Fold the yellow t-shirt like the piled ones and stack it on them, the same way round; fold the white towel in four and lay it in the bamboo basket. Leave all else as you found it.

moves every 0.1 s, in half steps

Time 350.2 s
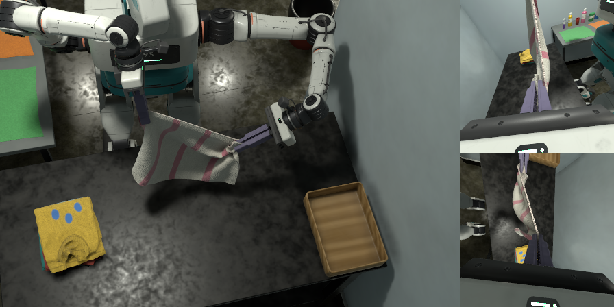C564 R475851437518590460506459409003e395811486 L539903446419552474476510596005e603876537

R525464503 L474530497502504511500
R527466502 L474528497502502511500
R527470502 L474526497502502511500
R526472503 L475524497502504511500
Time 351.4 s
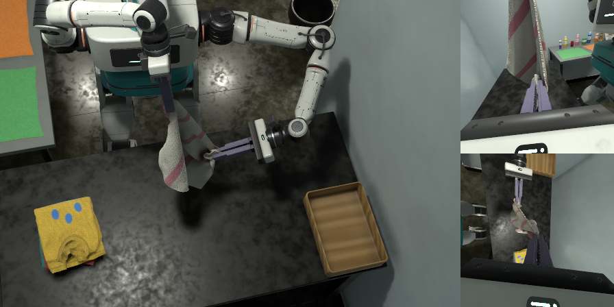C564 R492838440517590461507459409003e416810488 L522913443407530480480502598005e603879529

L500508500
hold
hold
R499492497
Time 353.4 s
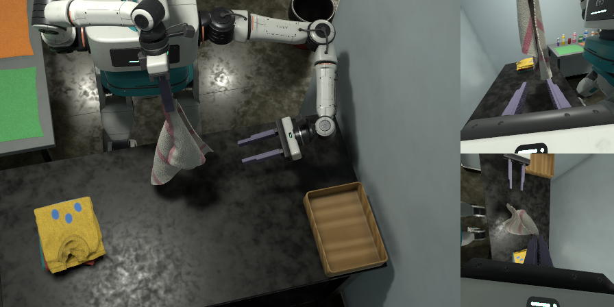C564 R491837440519590460506458409003e415809489 L544916448407530480480502598052e603880535

hold
L500500500
hold
hold
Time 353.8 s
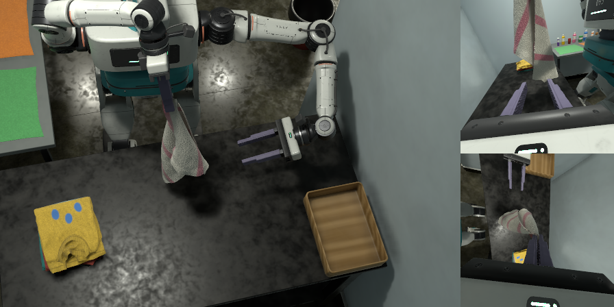C564 R491837440519590460506458409003e415809489 L544916448407531480480502598055e603880535

hold
hold
hold
hold
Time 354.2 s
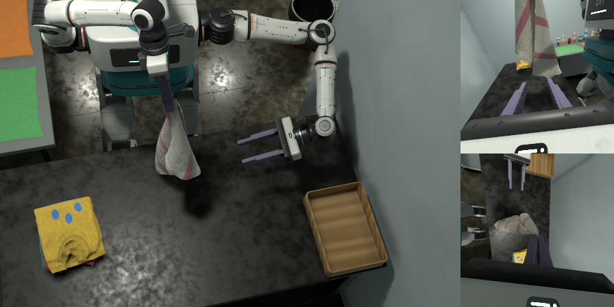C564 R491837440519590460506458409003e415809489 L544916448407531480480502598055e603880535

hold
hold
hold
hold
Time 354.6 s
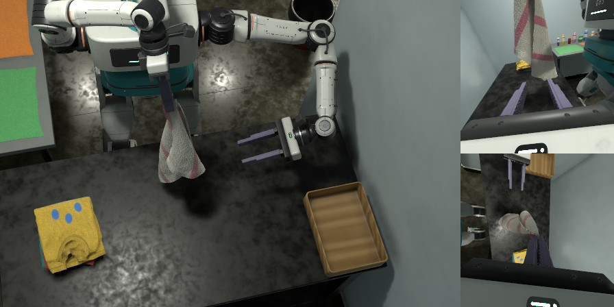C564 R491837440519590460506458409003e415809489 L544916448407531480480502598055e603880535

hold
hold
hold
hold
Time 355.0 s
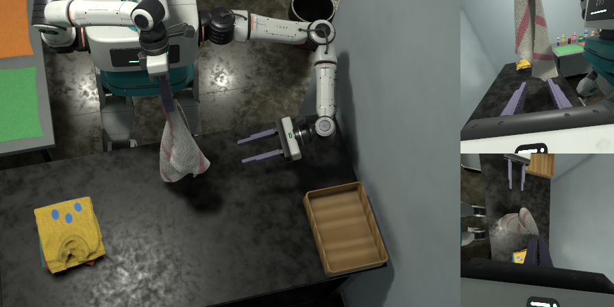C564 R491837440519590460506458409003e415809489 L544916448407531480480502598055e603880535

hold
hold
hold
hold
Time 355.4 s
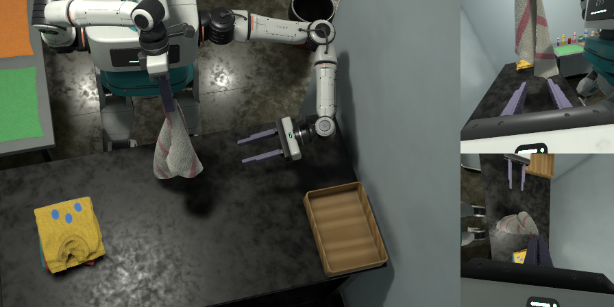C564 R491837440519590460506458409003e415809489 L544916448407531480480502598055e603880535

hold
hold
hold
hold
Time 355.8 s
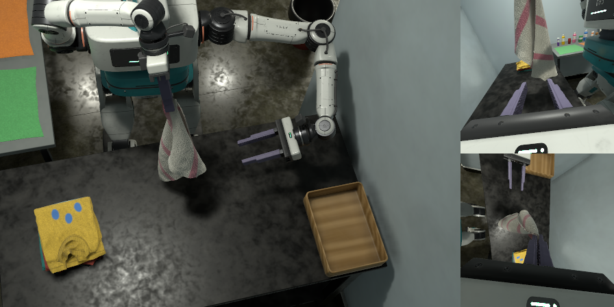C564 R491837440519590460506458409003e415809489 L544916448407531480480502598055e603880535

hold
hold
hold
hold
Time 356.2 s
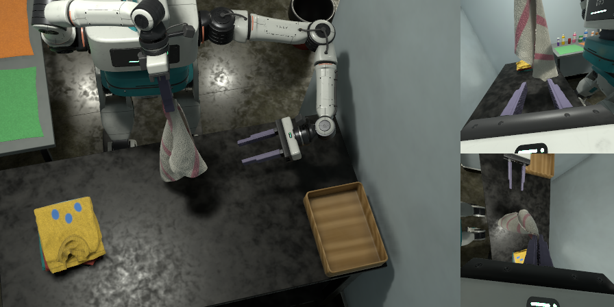C564 R491837440519590460506458409003e415809489 L544916448407531480480502598055e603880535

hold
hold
hold
hold
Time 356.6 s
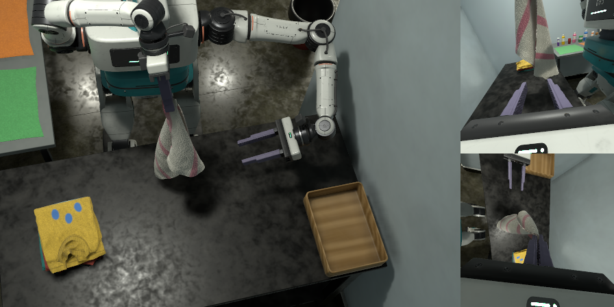C564 R491837440519590460506458409003e415809489 L544916448407531480480502598055e603880535

hold
hold
hold
hold
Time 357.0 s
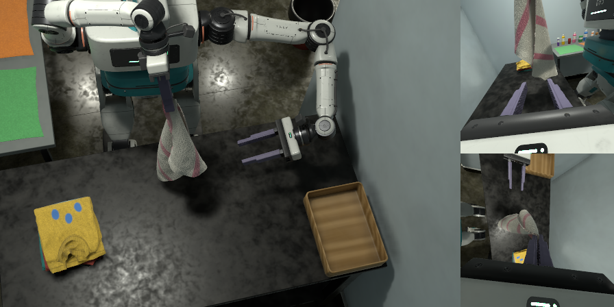C564 R491837440519590460506458409003e415809489 L544916448407531480480502598055e603880535

hold
hold
hold
hold
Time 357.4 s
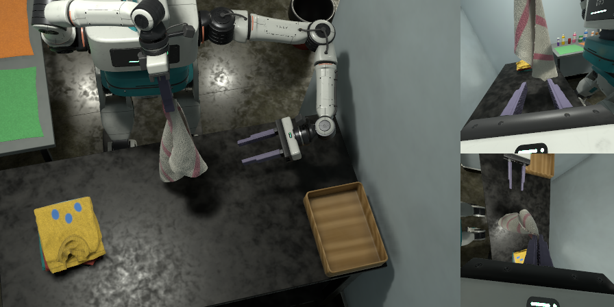C564 R491837440519590460506458409003e415809489 L544916448407531480480502598055e603880535

hold
hold
hold
hold
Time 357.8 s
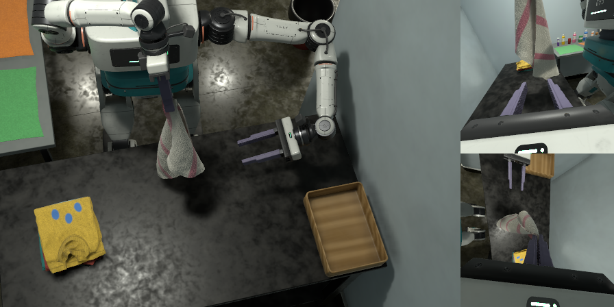C564 R491837440519590460506458409003e415809489 L544916448407531480480502598055e603880535

hold
hold
hold
hold
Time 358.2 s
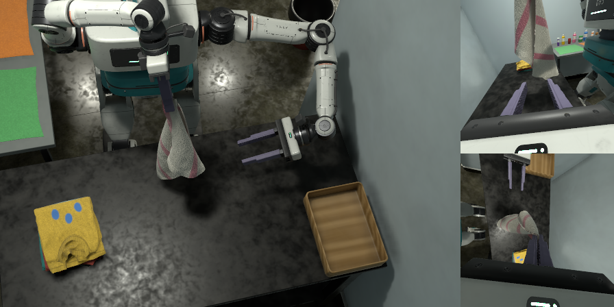C564 R491837440519590460506458409003e415809489 L544916448407531480480502598055e603880535

hold
hold
hold
hold
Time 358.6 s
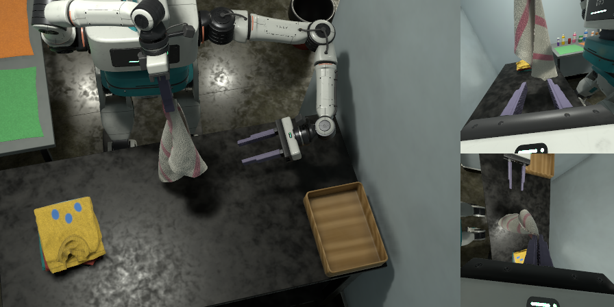C564 R491837440519590460506458409003e415809489 L544916448407531480480502598055e603880535

hold
hold
hold
hold
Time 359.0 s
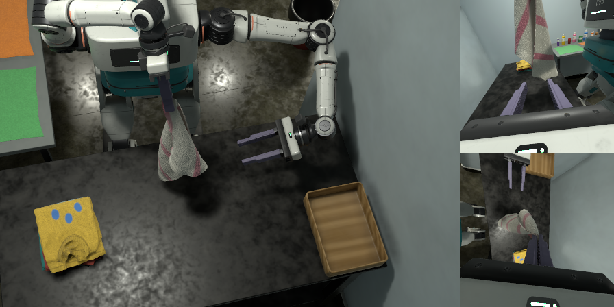C564 R491837440519590460506458409003e415809489 L544916448407531480480502598055e603880535

hold
hold
hold
hold
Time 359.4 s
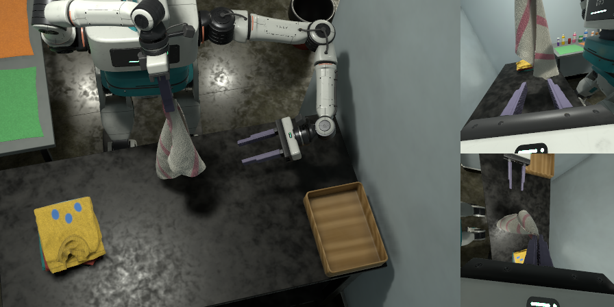C564 R491837440519590460506458409003e415809489 L544916448407531480480502598055e603880535

hold
hold
hold
hold
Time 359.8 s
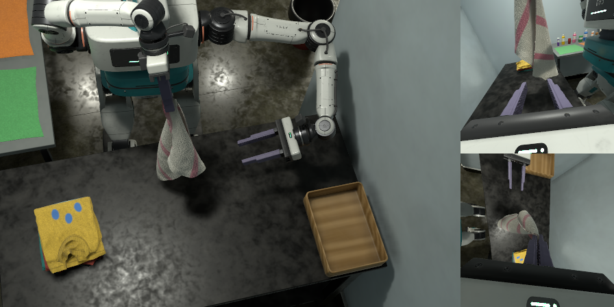C564 R491837440519590460506458409003e415809489 L544916448407531480480502598055e603880535

hold
hold
hold
hold
hold
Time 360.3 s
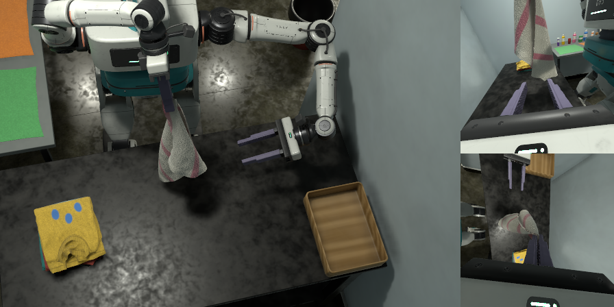C564 R491837440519590460506458409003e415809489 L544916448407531480480502598055e603880535

hold
hold
hold
hold
